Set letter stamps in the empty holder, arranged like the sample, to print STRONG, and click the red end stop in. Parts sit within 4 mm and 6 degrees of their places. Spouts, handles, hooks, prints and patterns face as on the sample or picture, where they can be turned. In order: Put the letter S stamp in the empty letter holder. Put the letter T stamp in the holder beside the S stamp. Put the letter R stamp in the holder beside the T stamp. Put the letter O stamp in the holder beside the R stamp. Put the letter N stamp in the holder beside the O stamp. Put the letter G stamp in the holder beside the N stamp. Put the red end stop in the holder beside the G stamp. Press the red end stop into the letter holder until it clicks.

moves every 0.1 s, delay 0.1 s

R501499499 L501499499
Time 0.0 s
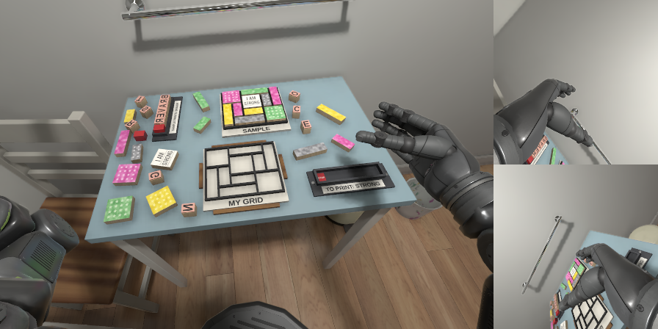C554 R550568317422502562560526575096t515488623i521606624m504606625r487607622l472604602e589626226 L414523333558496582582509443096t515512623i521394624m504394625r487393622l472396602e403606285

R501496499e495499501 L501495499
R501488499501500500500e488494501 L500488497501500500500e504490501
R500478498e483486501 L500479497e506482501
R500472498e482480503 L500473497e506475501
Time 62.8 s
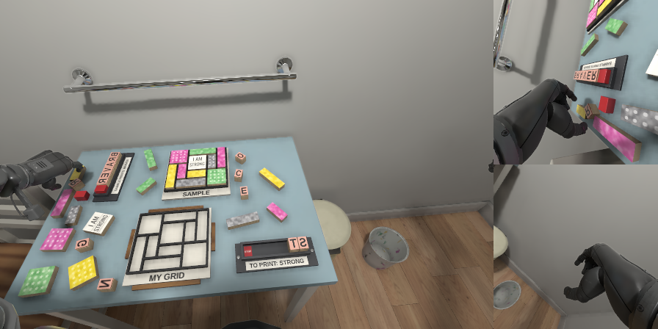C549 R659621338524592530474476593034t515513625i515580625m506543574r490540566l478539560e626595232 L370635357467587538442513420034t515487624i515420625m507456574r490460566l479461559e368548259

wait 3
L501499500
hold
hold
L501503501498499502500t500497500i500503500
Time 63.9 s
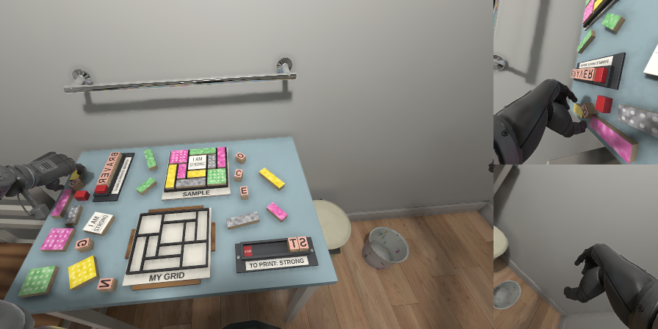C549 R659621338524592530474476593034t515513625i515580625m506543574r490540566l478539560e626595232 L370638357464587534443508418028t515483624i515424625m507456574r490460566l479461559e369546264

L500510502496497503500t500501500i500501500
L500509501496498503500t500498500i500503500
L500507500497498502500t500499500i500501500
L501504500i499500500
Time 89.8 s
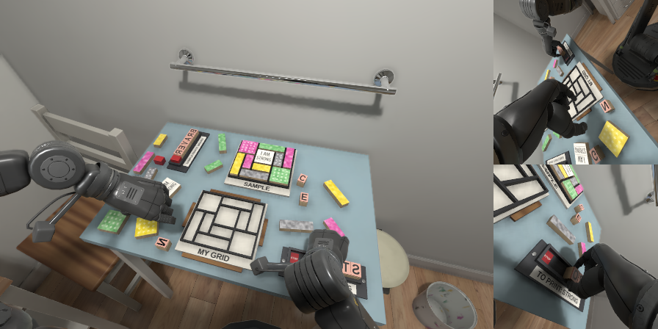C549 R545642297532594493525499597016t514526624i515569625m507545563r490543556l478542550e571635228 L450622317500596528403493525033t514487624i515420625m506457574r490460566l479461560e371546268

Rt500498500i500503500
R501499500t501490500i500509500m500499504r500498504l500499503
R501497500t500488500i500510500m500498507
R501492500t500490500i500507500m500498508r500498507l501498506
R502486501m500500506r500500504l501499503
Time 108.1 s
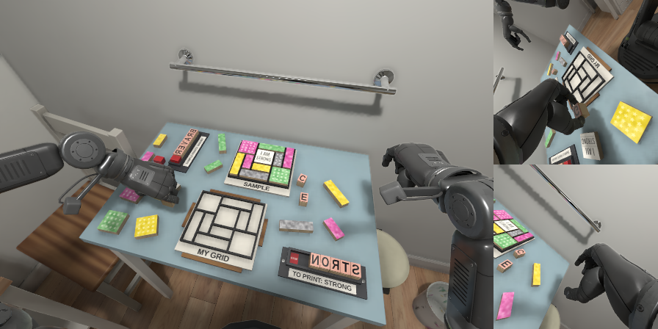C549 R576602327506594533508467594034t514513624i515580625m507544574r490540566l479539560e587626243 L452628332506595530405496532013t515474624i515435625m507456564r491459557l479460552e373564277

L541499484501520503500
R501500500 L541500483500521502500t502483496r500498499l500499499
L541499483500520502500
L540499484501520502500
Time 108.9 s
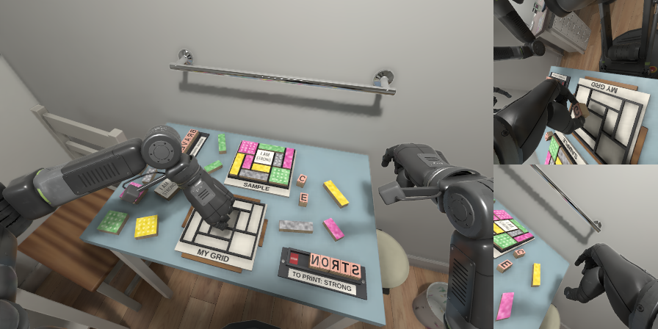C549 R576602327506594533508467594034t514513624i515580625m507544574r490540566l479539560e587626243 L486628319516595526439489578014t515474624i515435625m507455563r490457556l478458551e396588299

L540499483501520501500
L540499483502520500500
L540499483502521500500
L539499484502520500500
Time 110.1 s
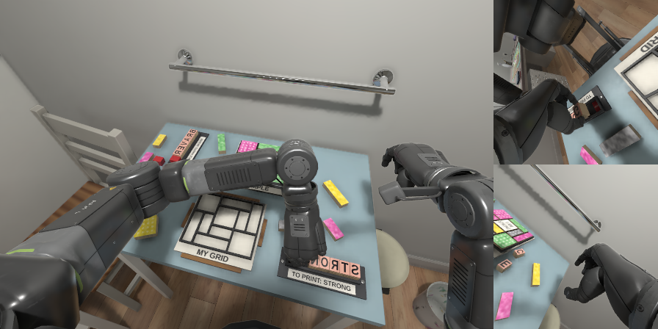C549 R576602327506594533508467594034t514513624i515580625m507544574r490540566l479539560e586626243 L531632300533594510519483597014t515474624i515435625m507455563r490457556l478458551e449596317

hold
hold
L499499499
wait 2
L498499499
hold
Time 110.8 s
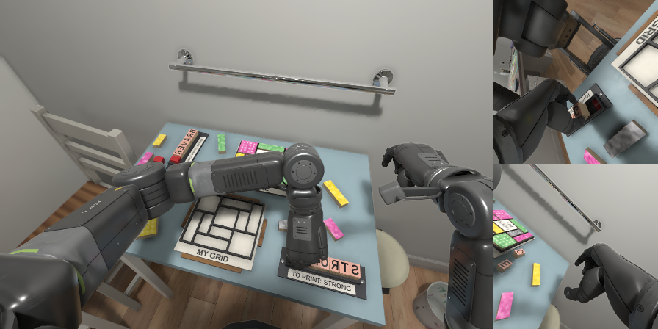C549 R576602327506594533508467594034t514513624i515580625m507544574r490540566l479539560e586626243 L532633300534594509525482595014t515474624i515435625m507455563r490457556l478458551e451596317

L498499499
hold
hold
hold
L499505499499500500500
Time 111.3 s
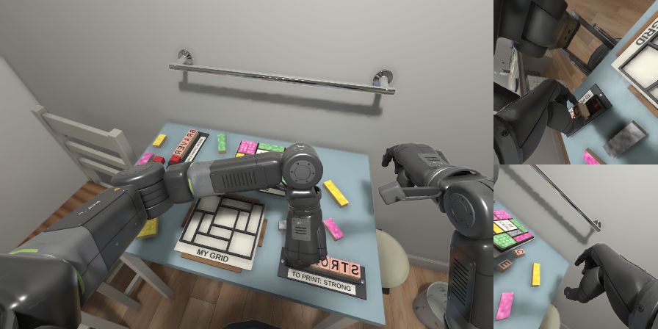C549 R576602327506594533508467594034t514513624i515580625m507544574r490540566l479539560e586626243 L532633299534594509525482595014t515474624i515435625m507455563r490457556l478458551e450596317

L498511499498500499500
L498513499
L499509500
L500506499
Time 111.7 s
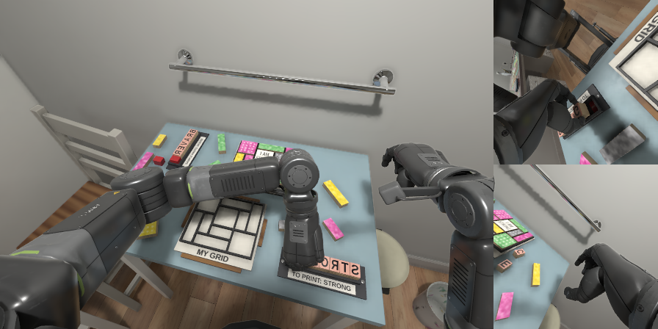C549 R576602327506594533508467594034t514513624i515580625m507544574r490540566l479539560e586626243 L531637299535593507525484595014t515474624i515435625m507455563r490457556l478458551e449598315

L500504499
L500502498499500500500
L499501498497500501500
L500501500492500502500
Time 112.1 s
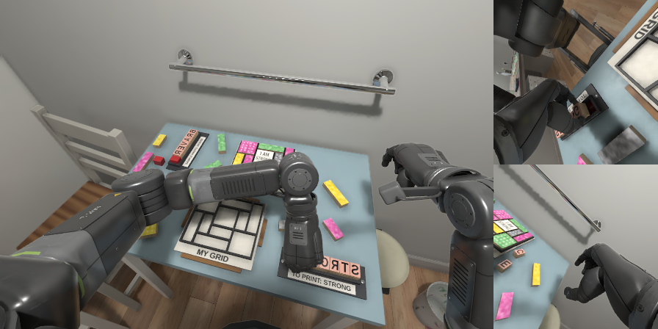C549 R576602327506594533508467594034t514513624i515580625m507544574r490540566l479539560e586626243 L532639299535594506525485596014t515474624i515435625m507455563r490457556l478458551e449599315

L500502503488501503500
L501503503489500503500
L502503502493500502500
L503502500497500501500
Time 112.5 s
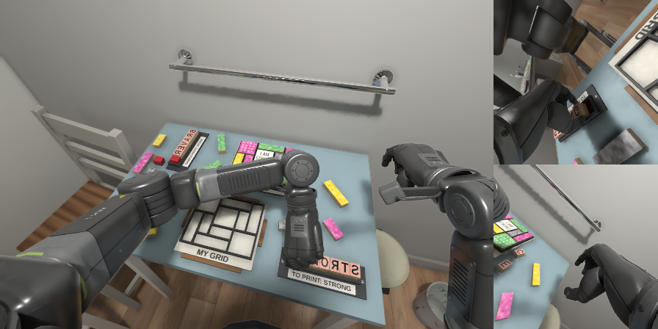C549 R576602327506594533508467594034t514513624i515580625m507544574r490540566l479539560e586626243 L532641299531595492525500597014t515474624i516435625m507455563r490457556l478458551e452600314

L502501499
L501500499
L500499499
hold
hold
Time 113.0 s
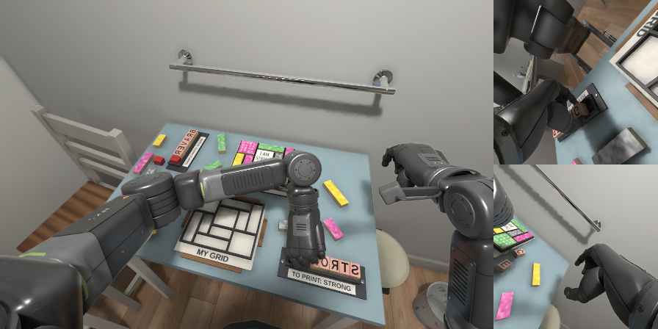C549 R576602327506594533508467594034t514513624i515580625m507544574r490540566l479539560e586626243 L533642300530595491525501597014t515474624i516435625m507455563r490457556l478458551e454600314

Lt501491498i501508498
L499500499t501500500i500501500
Lt500501500i500499500
Lt500502500i500499500
L500499500t500502500i500498500
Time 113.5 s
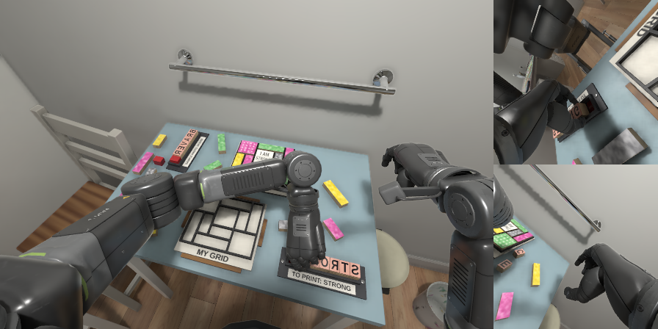C549 R576602327506594533508467594034t514513624i515580625m507544574r490540566l479539560e586626243 L533642299530595491525501597017t515476625i515433626m507455563r490457556l478458551e454600314

Lt500503500i500498500
L500498500t500507500i500491500m500501504r500501504l500501503
L499496499t500510500i500488500m500502507
L499491499t500508500m500502508r500502507l501502506
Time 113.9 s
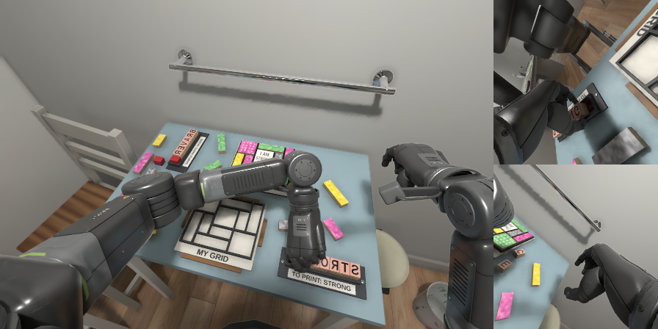C549 R576602327506594533508467594034t514513624i515580625m507544574r490540566l479539560e586626243 L533641300530595491525501597024t515481625i515428626m507456565r490458558l478459552e454600314

L498486500t500504500m500500506l500501503
L494479504m500499505r500500504l501502503
L487474508r500500502l501501503
L475475517501496500500r500500502
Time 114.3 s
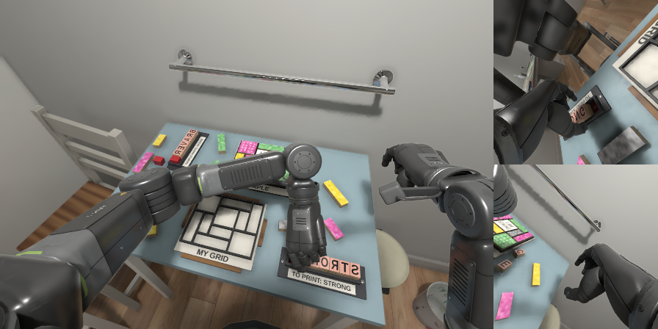C549 R576602327506594533508467594034t514513624i515580625m507544574r490540566l479539560e586626243 L532635301531595491525501597033t515487625i515420626m507457573r490459563l479461557e453598315

L464481525503491500500l500500502
L457489529504486499500r500501501e450490502
L455494530505482500500r500501501l500500501
L456498530505481500500
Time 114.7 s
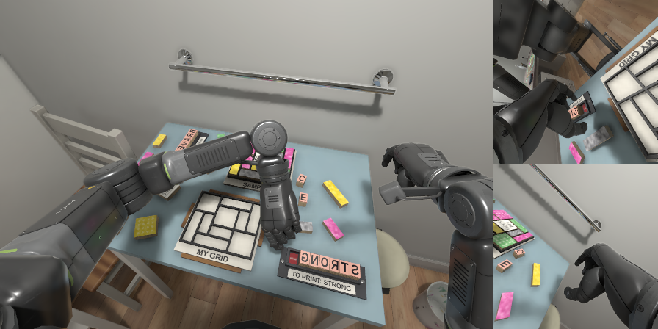C549 R576602327506594533508467594034t514513624i515580625m507544574r490540566l479539560e586626243 L517628311532595500511497599033t515487625i515420626m506456574r490460565l479461559e439594317

L457499531505481501500
L457500531504481501500
L457499530503481501500
L457499530503481501500
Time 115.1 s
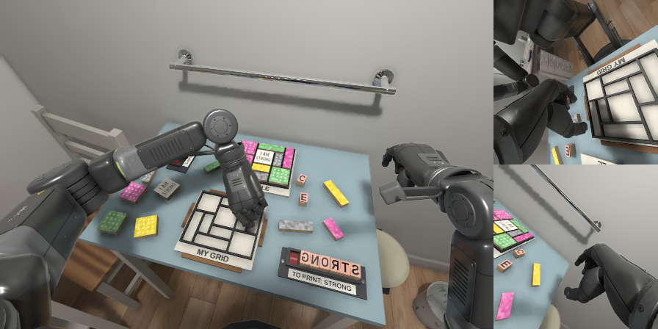C549 R576602327506594533508467594034t514513624i515580625m507544574r490540566l479539560e586626243 L499628325529595514483490598033t515487625i515420626m506456574r490460566l479461560e419591313

L457499531503481501500
L457499531503481501500
L457499531502482501500
L457499531502482500500e474487486
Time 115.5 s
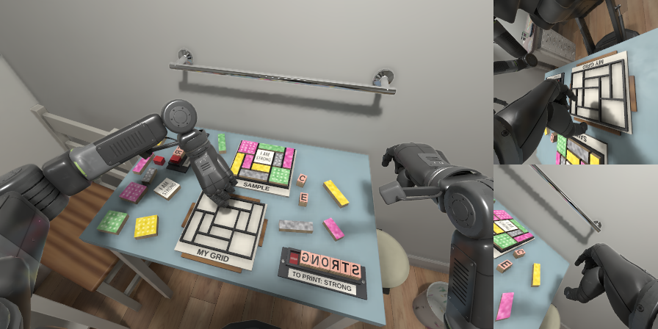C549 R576602327506594533508467594034t514513624i515580625m507544574r490540566l479539560e586626243 L481628339523594525458487590033t515487625i515420626m506456574r490460566l479461560e404587307

L457499532502482499500e476487486
L457499532502482499500e479488486
L458500531502482498500
L457499532503482498500
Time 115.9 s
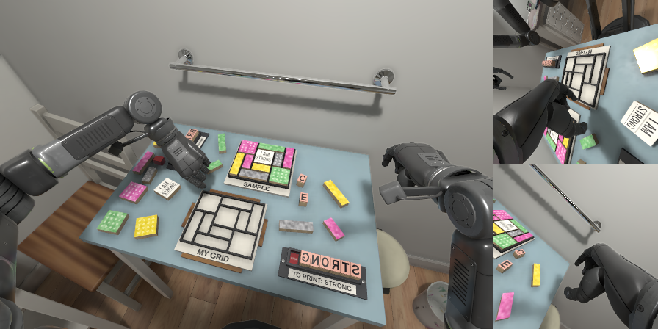C549 R576602327506594533508467594034t514513624i515580625m507544574r490540566l479539560e587626243 L466628351517594531439486578033t515487625i515420626m506456574r490460566l479461560e395582301

L457499531503482498500
L458499531503483497500
L458500531504483497500
L459502531504482497500
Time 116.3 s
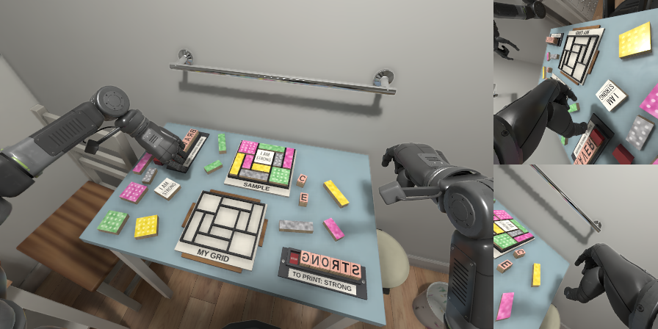C549 R576602327506594533508467594034t514513624i515580625m507544574r490540566l479539560e587626243 L446628366512591539419486557033t515487625i515420626m506456574r490460566l479461560e389580296

L461505529505482497500
L468509524505482498500
L475512518505483499500
L485513510505485500500e493499492
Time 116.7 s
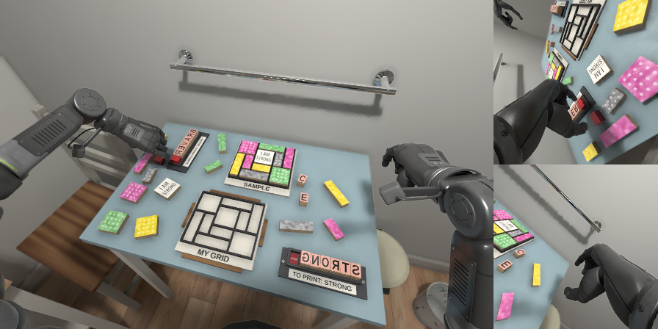C549 R576602327506594533508467594034t514513624i515580625m507544574r490540566l479539560e587626243 L432631377506589545408487536033t515487625i515420626m506456574r490460566l479461560e387580294

L494510504504489500500e493498492
L499505501503494500500
L501501500501498500500
L501499499
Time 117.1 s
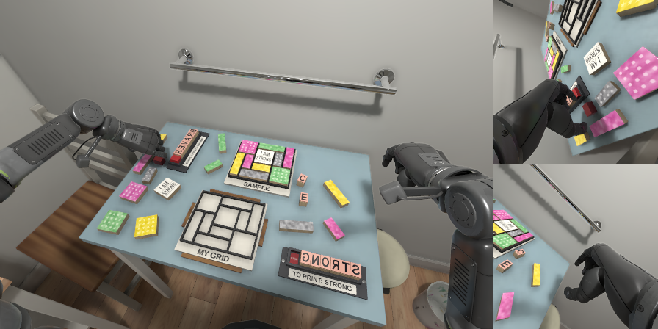C549 R576602327506594533508467594034t514513624i515580625m507544574r490540566l479539560e587626243 L427635380498586550403486520033t515487625i515420626m506456574r490460566l479461560e385579291

hold
L501500499t500497500i500503500
L500505501500502497500t500495500i500505500
L500512502499503494500t500495500i500505500
L499516503498504492500t500495500i500504500
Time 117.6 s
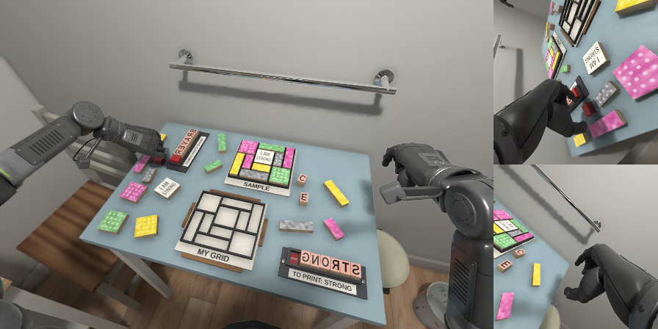C549 R576602327506594533508467594034t514513624i515580625m507544574r490540566l479539560e587626243 L427637381501587550403489522029t515484625i515423626m506456574r490460566l479461560e386580291

L500515503497505493500i500504499
L500511502498504494500t501492498i501510498m500500498r500499498l500499499
L501507500499502496500t500499500i500501500m500500501r500499500l500499500
Lm500500501r500500501l500500501
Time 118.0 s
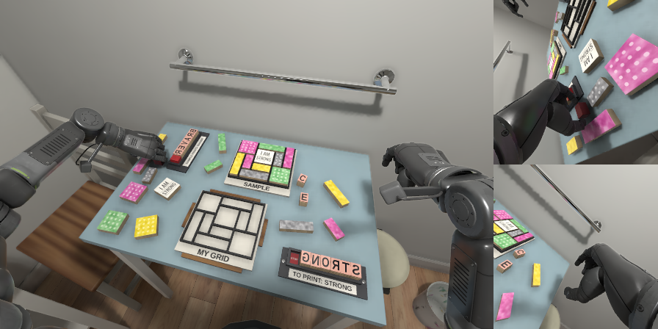C549 R576602327506594533508467594034t514513624i515580625m507544574r490540566l479539560e587626243 L427643382513587547404500527019t516477624i516431625m507456573r490460565l479461559e390585294

Li499495501l500500501
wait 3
Lt500501500
hold
hold
L501498500t500495500i500506500
hold
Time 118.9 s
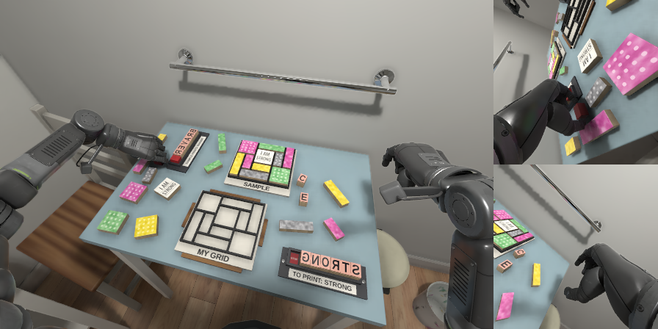C549 R576602327506594533508467594034t514513624i515580625m507544574r490540566l479539560e587626243 L427644382513587547404500527022t515479624i515427626m507456574r490460566l479461560e391586294

Lt500495500i500506500
Lt500495500i500506500
Lt500498499i500504499
Lt500491498i501510498m500500498r500500498l500500498
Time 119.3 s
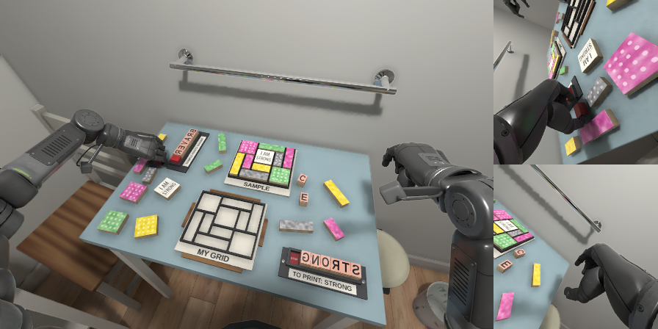C549 R576602327506594533508467594034t514513624i515580625m507544574r490540566l479539560e587626243 L427644382513588547404500527015t515475625i515432626m507456574r490460566l479461560e391586295

Lt501485496i502515495m500500497r500500497
Lt501482495i502517495m500500497l501500497
L500495499t502481495i503517495m500500497r500500497
L500489499m500500497r500500497l501499497
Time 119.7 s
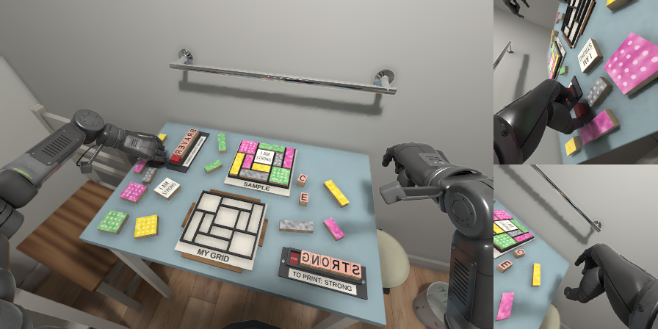C549 R576602327506594533508467594034t514513624i515580625m507544574r490540566l479539560e587626243 L427644382513587547404500527014t515474624i515434625m507456572r490460564l479461558e391586295

L501479499m500500497
L503470498t501482495m500500497r500500497l500500498
L511467491500502501500m500500497r500500497l500500498
L525472480499506502500
